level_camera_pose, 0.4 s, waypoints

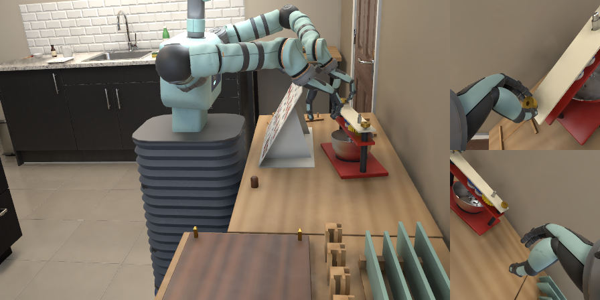R 240 353 1109, 0 100 0, 100 0 4, 46, tips 12 10 105, 20 68 106, 5 69 105. L 396 419 1492, -1 100 1, -99 -2 15, 20, tips 13 -21 104, 20 -53 106, 5 -54 106. Base. Camera 605, -3 36 93, 100 7 0
R560588527500600500600500504046t500500500i500500500m500500500 L599605623499600501401498515020t500500500i500500500m500500500 B500500500

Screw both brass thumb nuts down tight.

Rm500499500 L599607623499600501401498515006t501489497i499506498m501505498
